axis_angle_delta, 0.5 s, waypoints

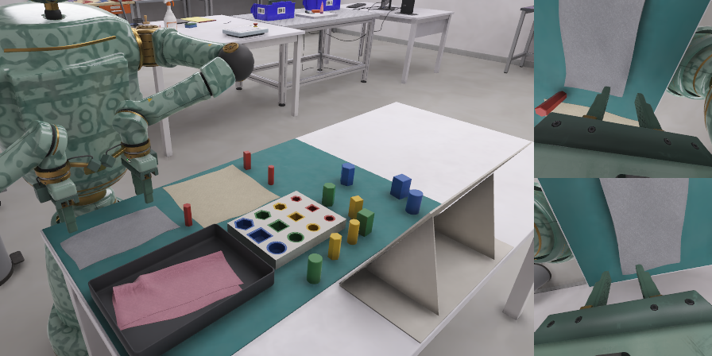R 314 -134 808, -1 0 -100, 100 -1 -1, 44. L 317 58 808, 0 0 -100, -100 1 0, 44. Base. Camera 1198 -311 1367, -64 59 -49, 67 74 1

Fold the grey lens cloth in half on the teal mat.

right position: 0.6 0.0 -4.1; rotation: -0.02 -1.00 0.02 0.9; gripper: 4.1
left position: 0.8 0.0 -4.1; rotation: 0.13 -0.99 -0.01 1.2; gripper: 4.0
base: 0.0 0.0 0.0
